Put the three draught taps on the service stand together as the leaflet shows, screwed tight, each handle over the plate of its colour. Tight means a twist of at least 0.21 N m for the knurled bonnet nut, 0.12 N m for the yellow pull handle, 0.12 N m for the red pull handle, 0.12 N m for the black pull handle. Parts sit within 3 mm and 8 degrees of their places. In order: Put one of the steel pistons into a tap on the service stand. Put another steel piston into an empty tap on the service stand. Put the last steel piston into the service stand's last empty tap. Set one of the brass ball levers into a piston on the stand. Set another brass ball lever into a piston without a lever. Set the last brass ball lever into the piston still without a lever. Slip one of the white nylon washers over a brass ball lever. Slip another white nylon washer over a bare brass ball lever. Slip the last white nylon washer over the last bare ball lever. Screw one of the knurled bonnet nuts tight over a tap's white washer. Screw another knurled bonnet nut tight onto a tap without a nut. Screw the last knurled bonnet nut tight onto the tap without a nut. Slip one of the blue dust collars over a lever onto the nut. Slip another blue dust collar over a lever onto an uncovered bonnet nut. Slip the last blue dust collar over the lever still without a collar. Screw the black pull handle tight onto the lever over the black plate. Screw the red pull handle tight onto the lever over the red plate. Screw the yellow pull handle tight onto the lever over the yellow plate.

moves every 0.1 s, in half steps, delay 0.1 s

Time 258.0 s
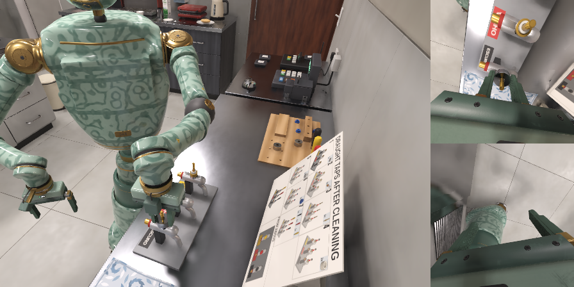C537 R367689388500600500403500476110e305629426 L473639347500600500595500467033e492600415

L498498499500616500500
L498498499500576500500
hold
hold
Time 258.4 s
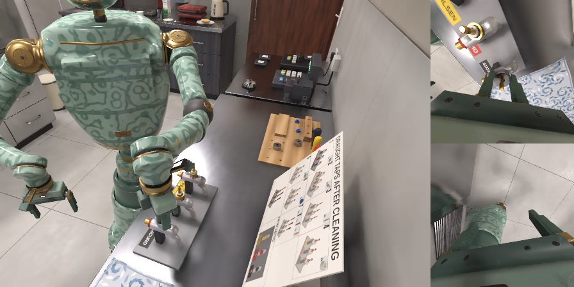C537 R367689388500600500403500476110e305629426 L473639347501600500546500411032e491600415

hold
L499498502499500502515
hold
hold
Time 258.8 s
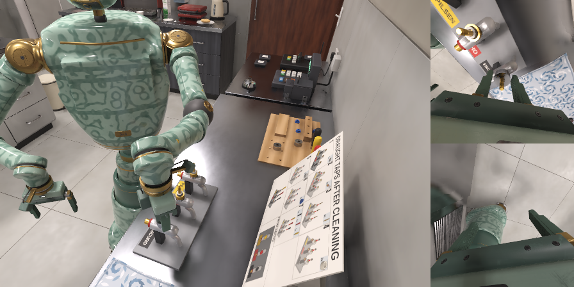C537 R367689388500600500403500476110e305629426 L473639347500600500544500410047e491601415

hold
L500490500
L502470501
L507444509501484498500
L518422520501460498500
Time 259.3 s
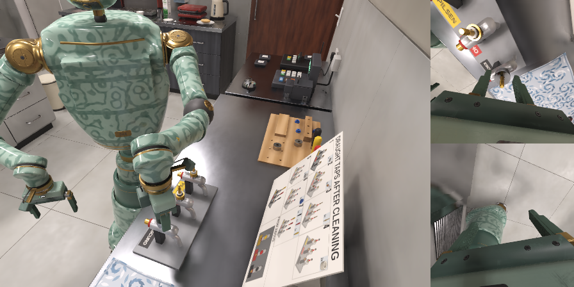C537 R367689388500600500403500476110e305629426 L473637347500600500544500410047e492599414

L530422532500434500500e565448508
L542446543502408501500e586448523
L550474553502392501500
L551496556502388501500
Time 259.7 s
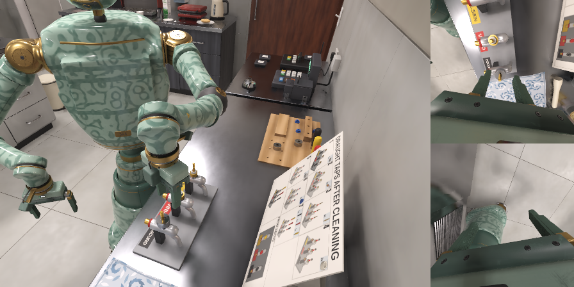C537 R367689388500600500403500476110e305629426 L479622353500600499579499439047e504590417

L549506555502388501500
L549512555503388502500
L549512555502388501500
L549512555503386499500
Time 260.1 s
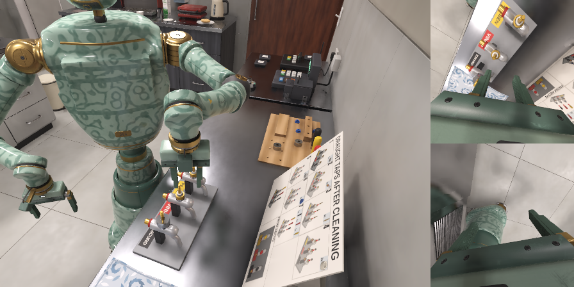C537 R367689388500600500403500476110e305629426 L490623366500600500597500525047e524584430

L549512555503386499500
L549514555502386501500
L552514554502388501500
L552512554502388501500
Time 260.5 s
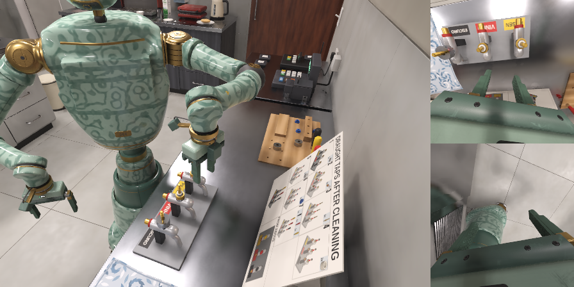C537 R367689388500600500403500476110e305629426 L500626377500600500547500588047e535580442

L549512555503388499500
L547512554503390499500
L549514555503388499500
L550514553503388499500
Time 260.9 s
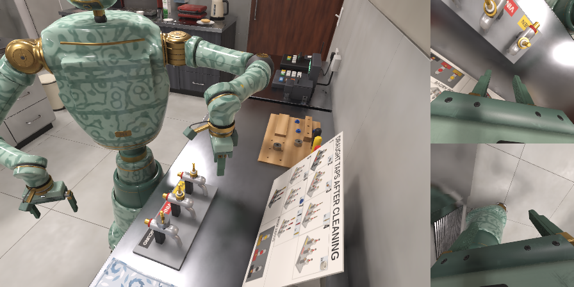C537 R367689388500600500403500476110e305629426 L510629389500600500467500594047e542577455

L550512553501390498500
L548512552501390498500
L547512554502390501500
L547512554502390501500
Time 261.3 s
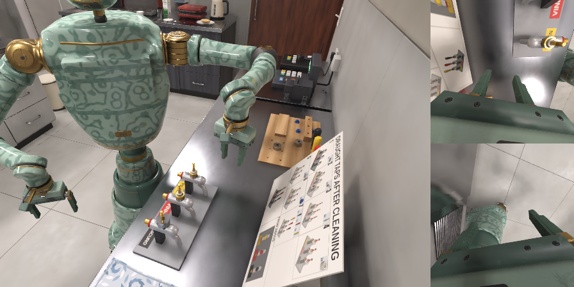C537 R367689388500600500403500476110e305629426 L521632400500600501408500540047e546575469

L549512555501388498500
L550512553501388498500
L548512552500390500500
L548514552502390501500
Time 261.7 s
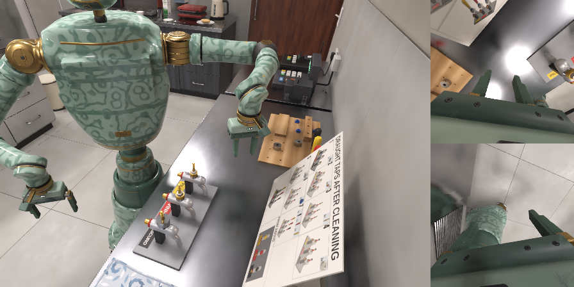C537 R367689388500600500403500476110e305629426 L531635411500600500408500460047e548575483

L549514555503392499500
L551514558501400498500
L557514564501428498500
L566516572500464500500
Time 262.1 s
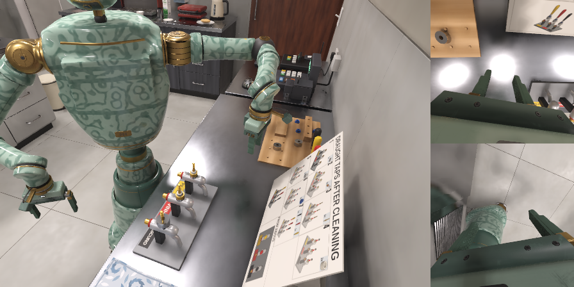C537 R367689388500600500403500476110e305629426 L540637422500600501454500411047e548575493

L572520578
L575522582
L575524582
L573530581
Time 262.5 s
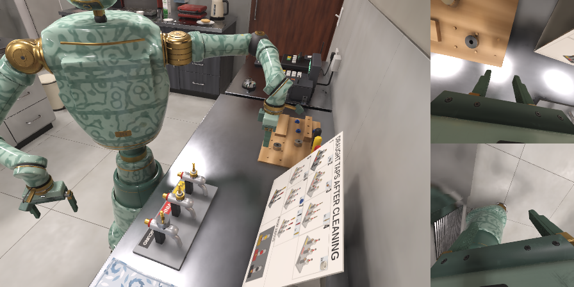C537 R367689388500600500403500476110e305629426 L555642438499600501469500405047e545574508

L565540571e487504537
L552552557e492508521
L536554538501500498500e498508508
L517546519
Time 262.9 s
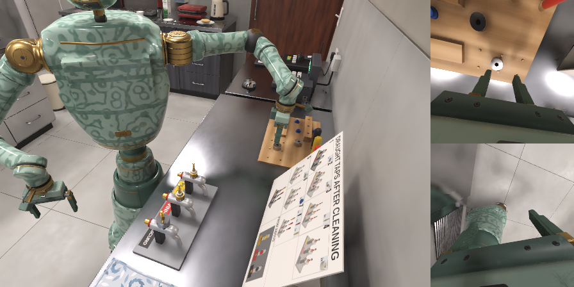C537 R367689388500600499403500476110e305628426 L569652454499600501469500405047e542575516

L504528505
hold
hold
hold
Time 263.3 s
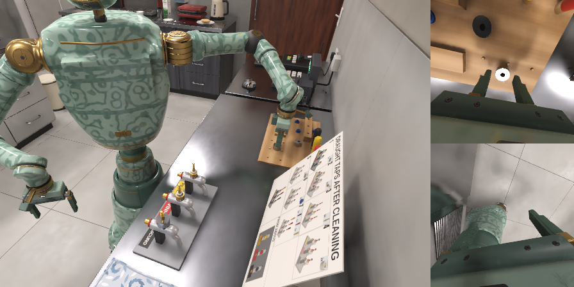C537 R367689388500600500403500476110e305628426 L570657456500600501469501405047e542575515

hold
L497514501
L497526501498500499500
L498528499
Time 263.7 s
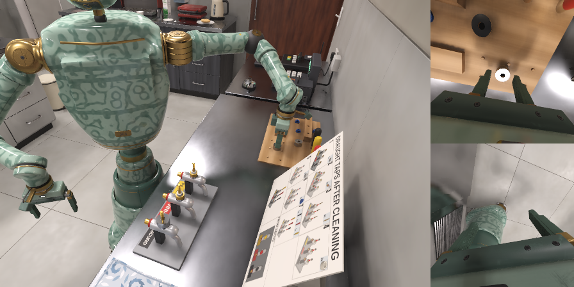C537 R367689388500600500403500476110e305628426 L570660456500600501469501405047e542575515

L498522499
L498512499
L500504500
hold
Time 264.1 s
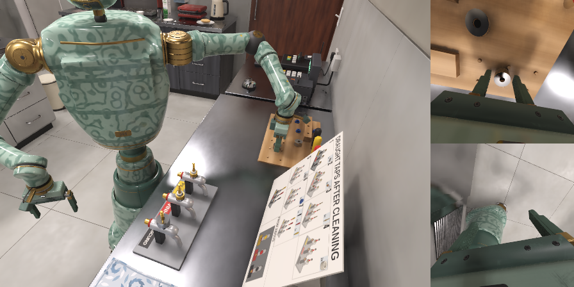C537 R367689388500600500403500476110e305628426 L570663455500600500469500405047e543576513

L499500502500500500477
hold
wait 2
L500496500
L500484500
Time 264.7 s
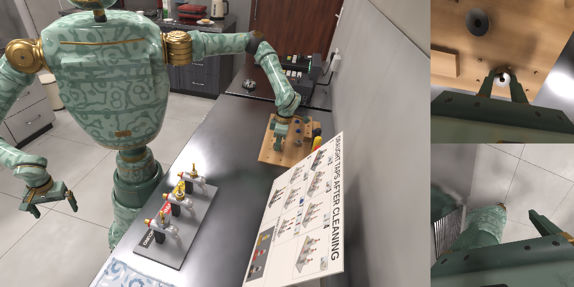C537 R367689388500600500403500476110e305628426 L570663456500600501469500405032e543576513

L500472500
L499470502
L500474500
L500484500
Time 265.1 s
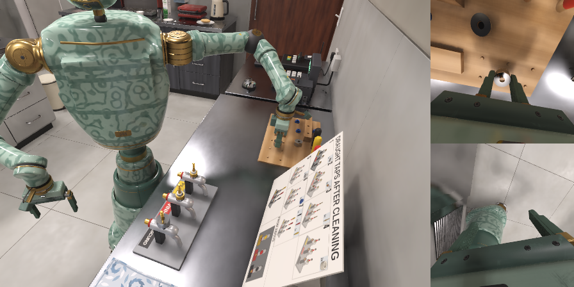C537 R367689388500600500403500476110e305628426 L570657456500600500469500405032e542575516

hold
hold
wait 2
L495482497
L487462490
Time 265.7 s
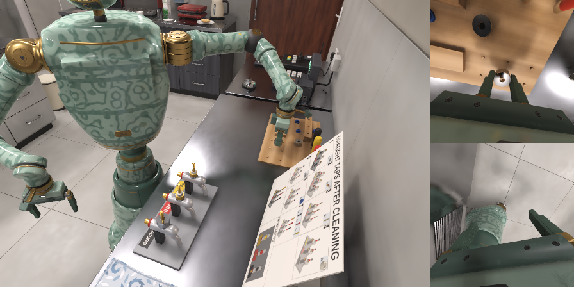C537 R367689388500600500403500476110e305629426 L570655455500600500469500405032e542575516

L466450471
L445450448499498502500
L430458433e514506469
L425468427502498501500
